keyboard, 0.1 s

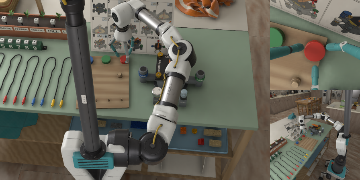R -85 1369 1165, 0 100 1, 97 0 -24, 52, tips 0 -33 199, 28 16 200, -28 16 199. Base. Camera 1411, -2 82 57, 100 2 0

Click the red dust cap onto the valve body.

> f4 z6
